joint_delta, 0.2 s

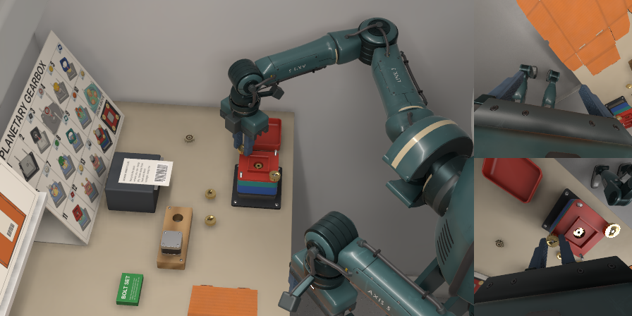R joints 72 118 -79 107 -83 84 158, 215 -590 97, 0 0 -100, -18 98 0, 23. L joints 113 1 -88 79 112 -96 79, 410 -73 247, 0 0 -100, 0 -100 0, 110. Torso joints 319. Base. Camera 877 372 1268, -39 -58 -72, -84 54 2

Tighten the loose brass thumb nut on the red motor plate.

R500500500500500500499510 B500500500
